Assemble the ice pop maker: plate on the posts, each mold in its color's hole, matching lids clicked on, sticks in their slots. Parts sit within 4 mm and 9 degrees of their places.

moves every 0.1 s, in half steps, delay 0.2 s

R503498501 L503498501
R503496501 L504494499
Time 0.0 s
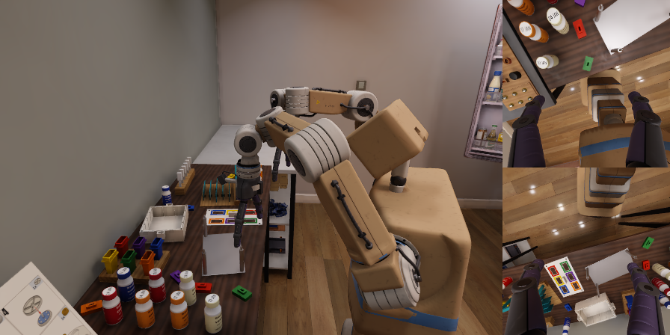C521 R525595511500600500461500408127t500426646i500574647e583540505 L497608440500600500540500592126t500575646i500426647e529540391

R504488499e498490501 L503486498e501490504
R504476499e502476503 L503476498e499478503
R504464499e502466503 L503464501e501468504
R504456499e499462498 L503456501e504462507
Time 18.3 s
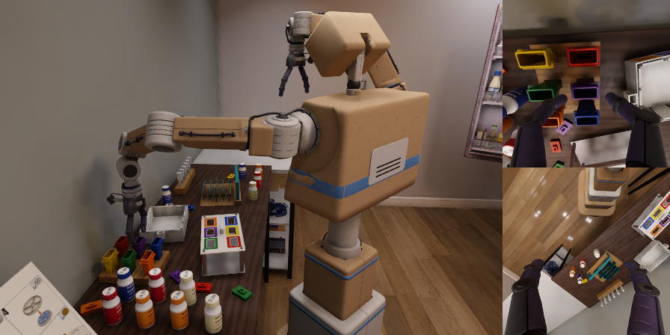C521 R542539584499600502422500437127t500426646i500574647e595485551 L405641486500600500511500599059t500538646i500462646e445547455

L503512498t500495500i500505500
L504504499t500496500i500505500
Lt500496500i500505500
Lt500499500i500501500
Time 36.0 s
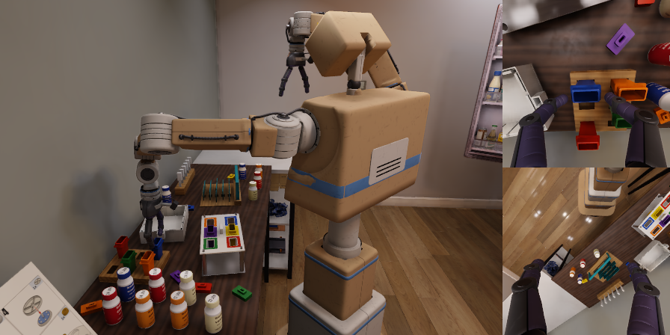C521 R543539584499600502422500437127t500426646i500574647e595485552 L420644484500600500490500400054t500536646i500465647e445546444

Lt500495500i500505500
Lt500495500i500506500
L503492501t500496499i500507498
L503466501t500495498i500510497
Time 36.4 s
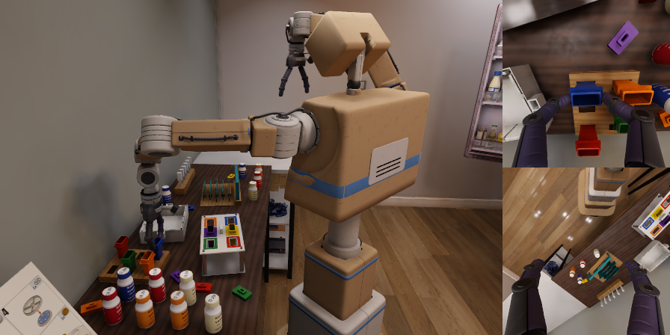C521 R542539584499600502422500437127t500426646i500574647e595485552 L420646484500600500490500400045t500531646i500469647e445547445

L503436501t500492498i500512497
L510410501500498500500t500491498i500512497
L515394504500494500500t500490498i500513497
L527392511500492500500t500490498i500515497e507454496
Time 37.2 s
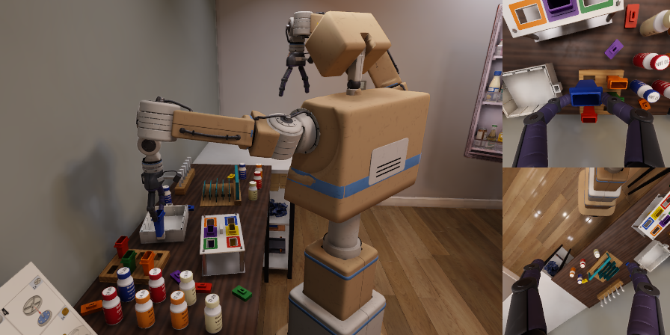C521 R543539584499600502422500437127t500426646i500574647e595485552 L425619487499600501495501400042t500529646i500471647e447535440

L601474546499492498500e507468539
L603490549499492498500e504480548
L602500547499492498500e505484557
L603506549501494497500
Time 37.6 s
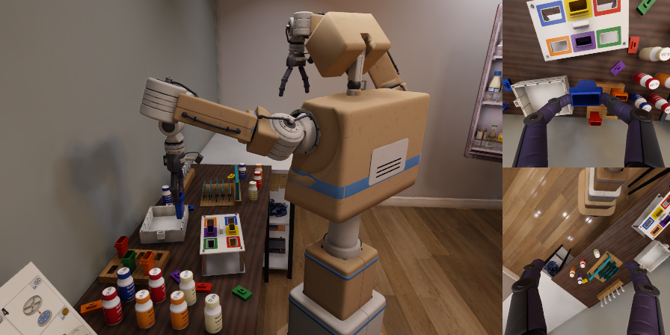C521 R543539584499600502422500437127t500426646i500574647e594486551 L442609495499600501500501400041t500529646i500471647e449525444

L605510548501494497500
L602516547501492497500
L590524543502492499500
L574534535502494499500
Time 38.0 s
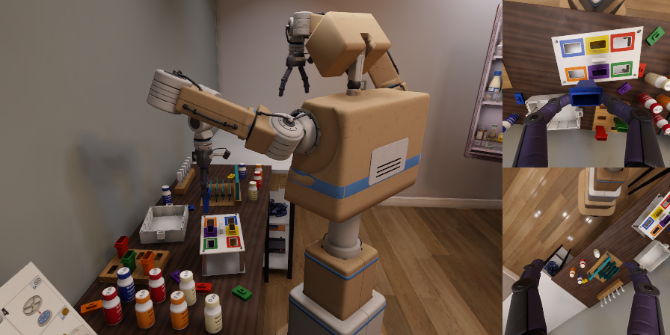C521 R542539584499600502422500437127t500426646i500574647e594486551 L463610506499600500505500400041t500528646i500471647e451522457

L557540524501496497500
L536544514501496497500e509522545
L519540507
L508524502
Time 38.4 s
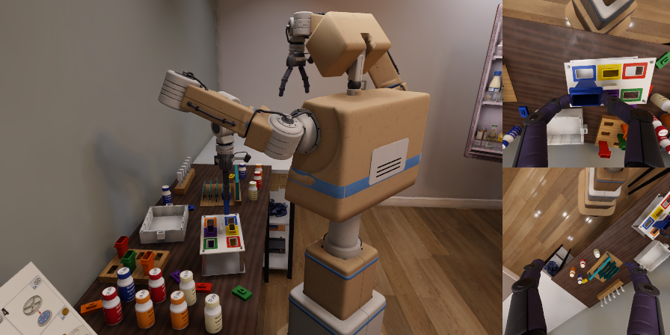C521 R543539585499600502422500437127t500426646i500574647e594486551 L478617513499600500510500401041t500528646i500471647e453525472

hold
hold
hold
L503504498503498501500
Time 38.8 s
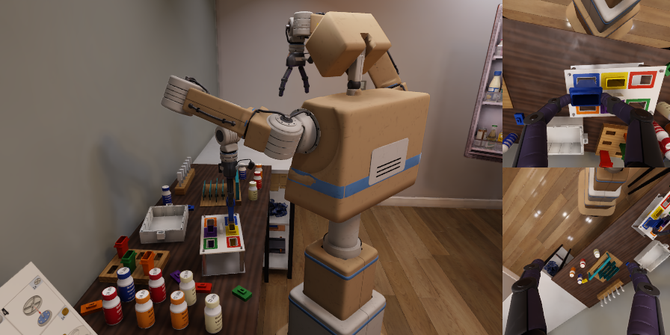C521 R542539584499600502422500437127t500426646i500574647e594486551 L480623514500600500511500401041t500528646i500471647e453528476

L502512496504498502500
L502524496
L502538499
L503550501
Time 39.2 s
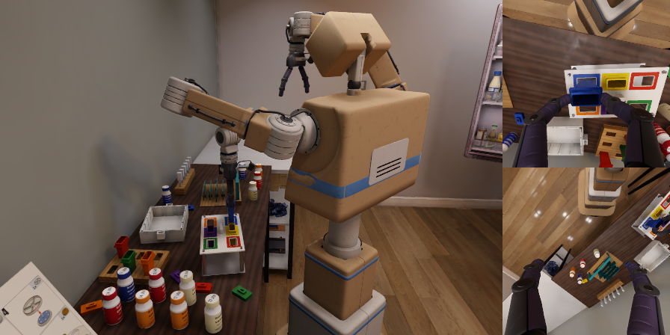C521 R543539584498600502422500437127t500426646i500574647e594486551 L480625514499600502512502401041t500528646i500471647e453529475

L503552501
L503546498
L503534498
L504524499
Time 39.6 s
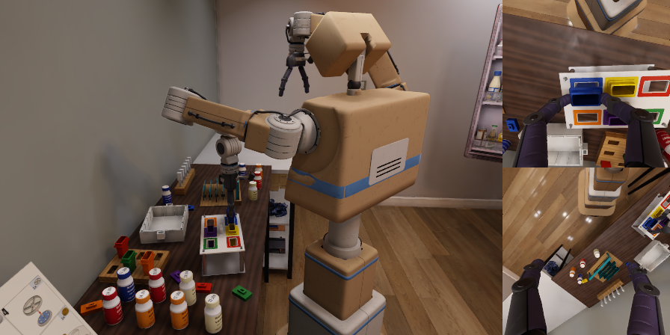C521 R542539585498600502422500437127t500426646i500574647e594486551 L480635514499600502512502401041t500528646i500471647e452536478

L504514499
L502506499
L502500499
hold
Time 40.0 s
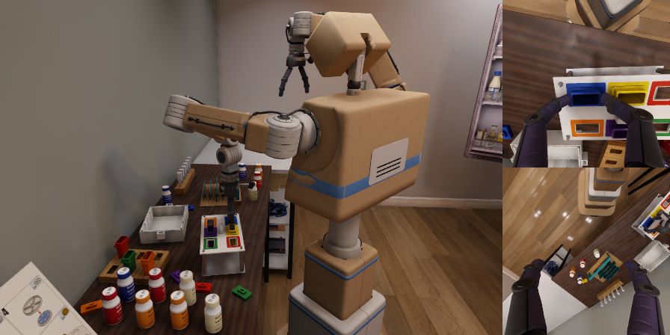C521 R543539584499600502422500437127t500426646i500574647e594486551 L480641514499600502512502401041t500528646i500471647e452541479

hold
Lt500493499i500511498
L502496499t500500501i500501500
Lt500502500i500498500
L503494498t500504500i500496500
L501474497t500508500i500492500
L495454496t500508500i500492500
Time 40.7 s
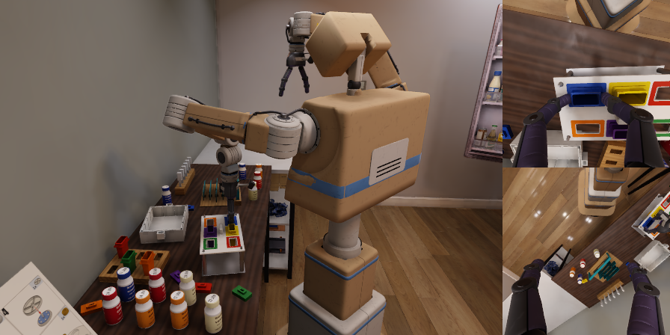C521 R543539585499600502422500437127t500426646i500574647e594486551 L480641514499600502512502401044t500530646i500470647e452541479

L481454493500502500500t500505500i500495500e495466475
L462466487499504503500e492472467
L436474480499506503500e486484451
L418480475499506503500e485492442
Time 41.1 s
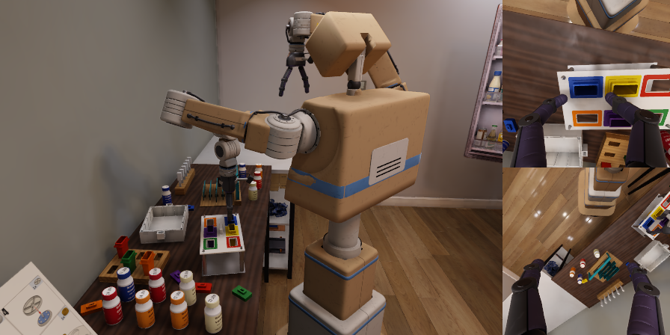C521 R543539584499600502422500437127t500426646i500574647e594485551 L478635513499600502511502401060t500538646i500462647e451536476

L403484471499506503500e486494437
L397488468498506504500
L398490467498506504500e490514449
L397490468499508506500e491518455
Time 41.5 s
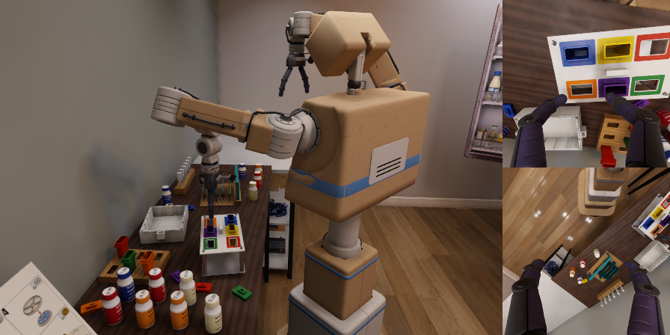C521 R542539584499600502422500437127t500426646i500574647e594485551 L461631508498600502507502400060t500538646i500462647e448533463

L394492468499508506500e495512467
L396492467499506506500e498504479
L396492467499506506500
L395492469499508506500
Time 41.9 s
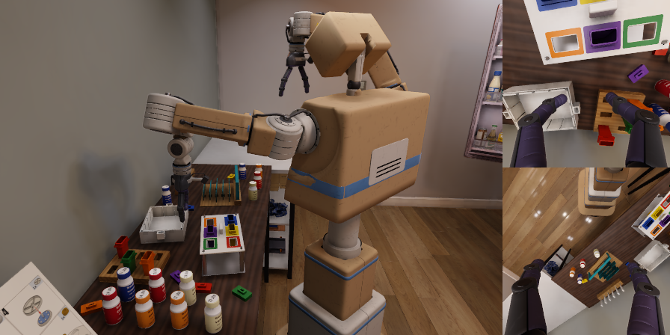C521 R542539584498600502422500437127t500426646i500574647e594486551 L438629501496600501502501400060t500538646i500462647e446536453

L396494471499508506500
L394496468499508506500e497524524
L398504470500506507500e496538534
L409516472499506506500e499542552
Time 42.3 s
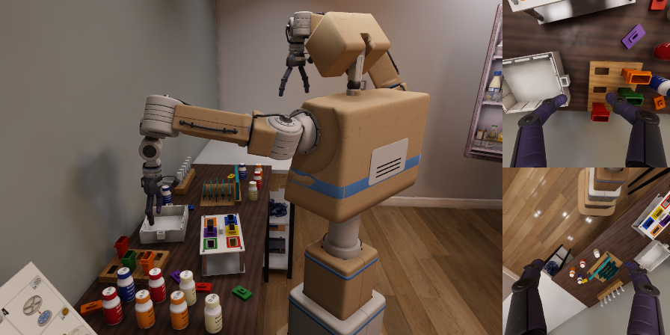C521 R542539584498600502422500437127t500426646i500574647e594486551 L415629494494600501497501400060t500538646i500462647e446537451

L425530478499506506500e502548564
L447540485499506506500e509562567
L470546491
L489544498501504504500
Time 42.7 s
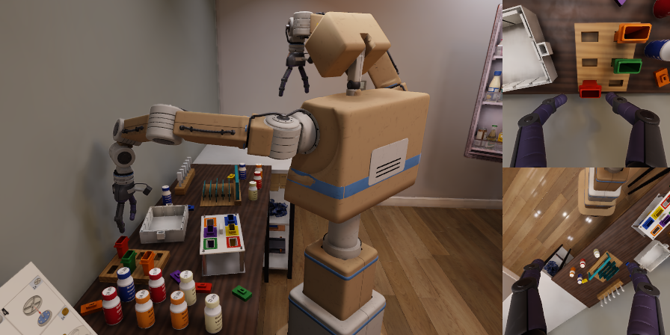C521 R542539584498600502422500437127t500426646i500574647e594486551 L395632488492600501493501400060t500538646i500462647e446545460

L500528500
hold
hold
hold
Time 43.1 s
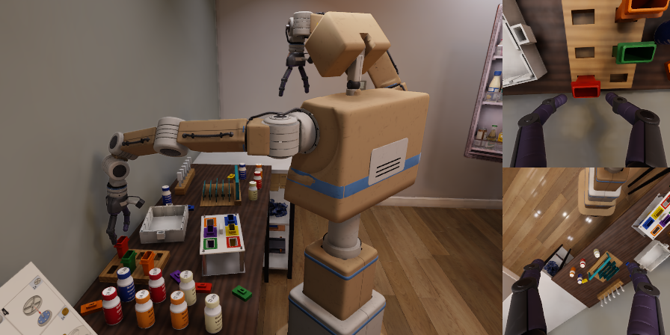C521 R542539585498600502422500437127t500426646i500574647e595485551 L390641487490599502490500401060t500538646i500462647e447554467

hold
hold
hold
L508496497
hold
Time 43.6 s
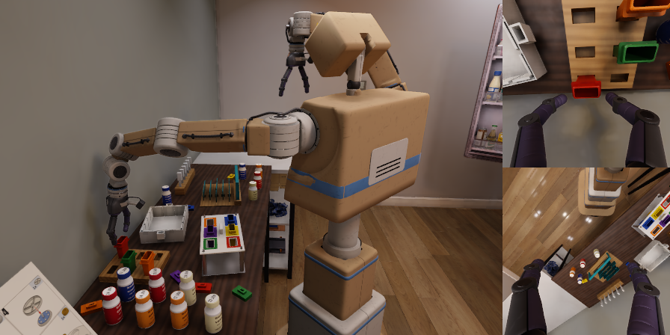C521 R542539584499600502422500437127t500426646i500574647e595486551 L390642487490599502490500401060t500538646i500462647e447554467

hold
hold
L509508499t500495500i500505500
L509520499499498498500
L508520497t500495500i500505500
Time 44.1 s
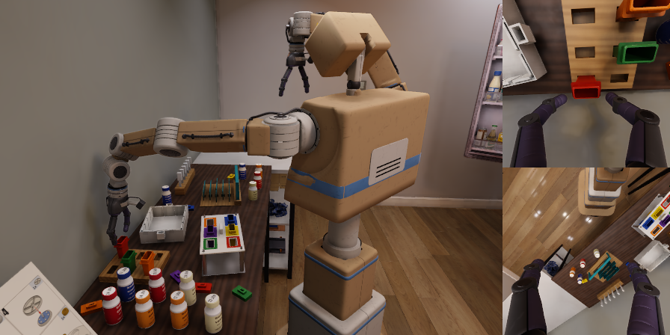C521 R542539584499600502422500437127t500426646i500574647e595486551 L390642487490599502490501401060t500538646i500462647e447554466

L507512500t500495500i500505500
Lt500495500i500505500
Lt500495500i500505500
Lt500499500i500502500
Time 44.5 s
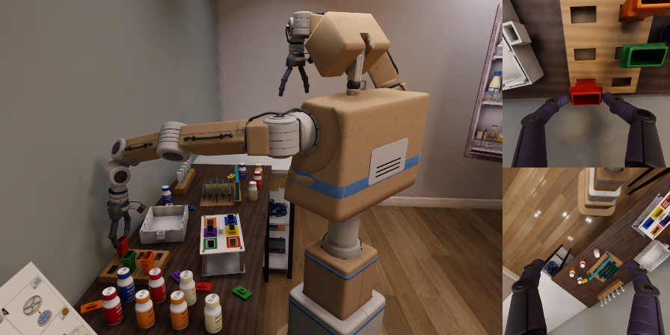C521 R542539585499600502422500437127t500426646i500574647e594486551 L390646487491600501491500400049t500532646i500467647e448558469

L506492498t500495499i500509498
L506466498
L509434499t500493498i500511497
L515406497t500492498i500511497
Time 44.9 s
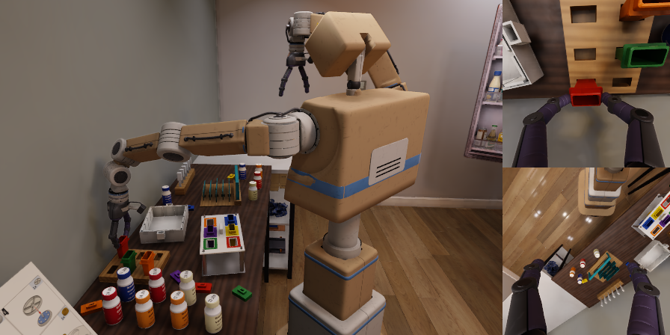C521 R542539584499600502422500437127t500426646i500574647e595485551 L390645487491600501491500400044t500530646i500470647e448558469

L523394499t500491498i500512497
L538394503500498500500t500490498i500514497
L556402508i500515496e501432451
L578420512t500489497i500516496e504440449
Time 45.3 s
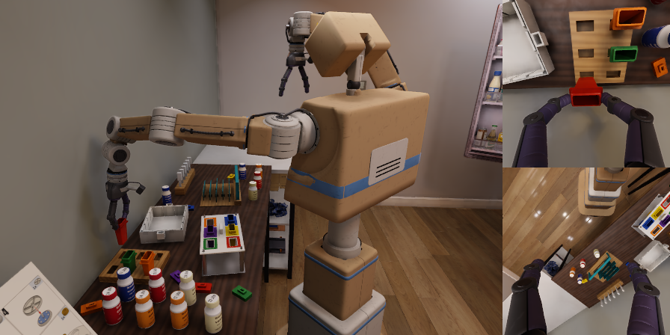C521 R542539584499600502422500437127t500426646i500574647e595485551 L392626488490599501491500400042t500529646i500471646e446546462

L595438516499498498500t500488497i500518495e508450451
L606462518t500487497i500519495e510456464
L613484518499498498500t500486496i500521494e508472476
L616496518e507478486
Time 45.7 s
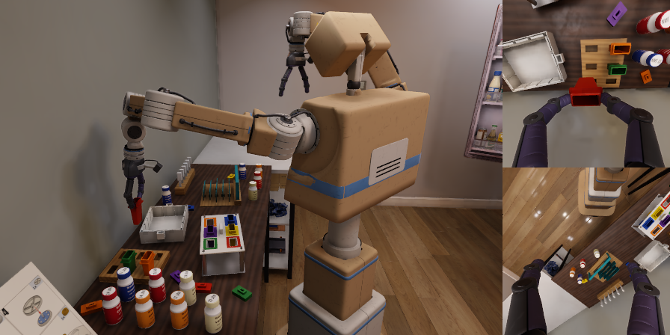C521 R543539584499600502422500437127t500426646i500574647e594485551 L408611491489599501492501400041t500529646i500471646e447533449

L614500519501498497500e504486499
L617502520499496496500e502490511
L617504520e504484524
L615504521e508476533
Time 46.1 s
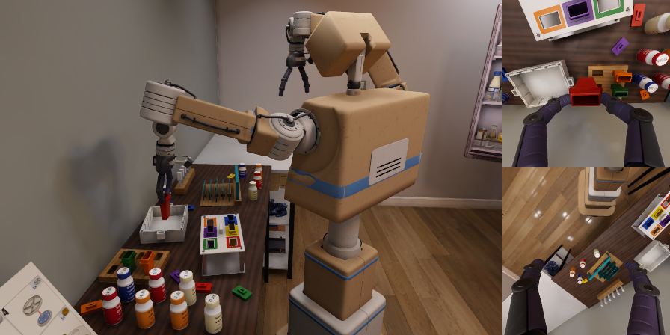C521 R542539584499600502422500437127t500426646i500574647e594486551 L431610495488599501493500400041t500528646i500471646e448527444

L615504521e509476545
L614504519501498497500e510480554
L614504519
L616504518498498497500
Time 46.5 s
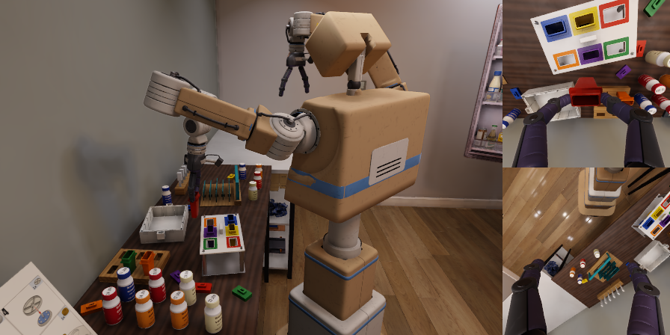C521 R543539584499600502422500437127t500426646i500574647e594486551 L454611500488599501494500400041t500528646i500471646e450523450

L613504521498498497500
L603506517
L587508514501498497500
L564510510
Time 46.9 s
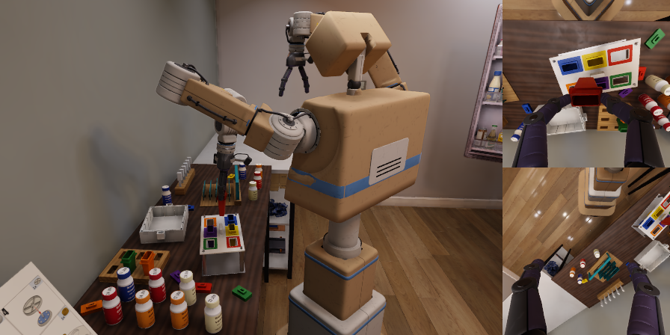C521 R543539584499600502422500437127t500426646i500574647e594485551 L477612504488599501495500400041t500528646i500471646e454518466

L545510506
L523506502
L509502499
hold
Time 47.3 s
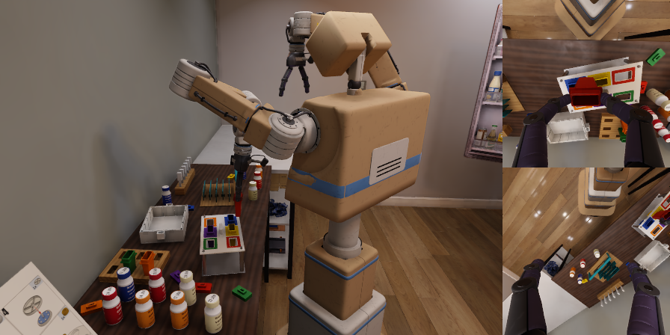C521 R543539585499600502422500437127t500426646i500574647e594485551 L488615506489599501496500400041t500528646i500471646e459518479

hold
hold
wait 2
L500498500
Le501496497
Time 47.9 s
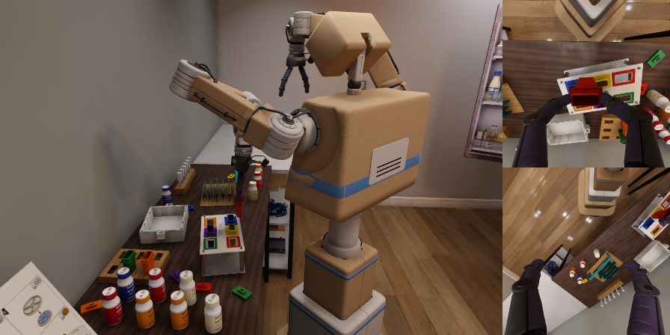C521 R543539584498600502422500437127t500426646i500574647e594485551 L488615506490599501496500400041t500528646i500471646e459518479

hold
hold
hold
B498502505
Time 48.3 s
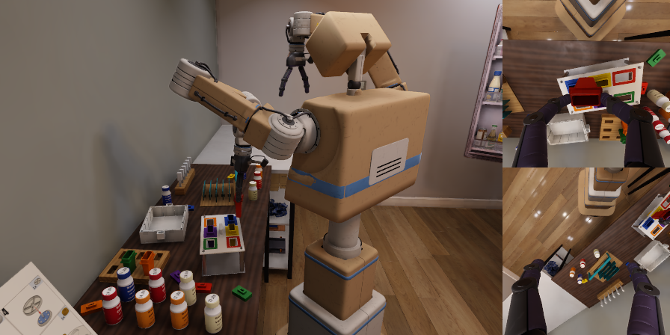C521 R543539584498600502422500437127t500426646i500574647e594486551 L488615506490599501496500400041t500528646i500471646e459518479

B494508519
B488516536
B484521547
B484521547
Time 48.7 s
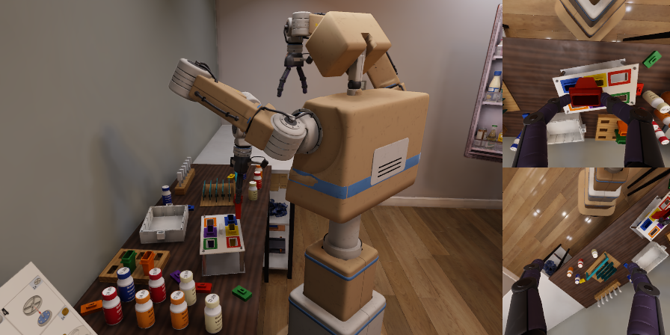C521 R539540582498600501425499434127t500426646i500574647e592486550 L487615501490599500500500400041t500528646i500471646e459518475

B488516536
B494508519
hold
hold
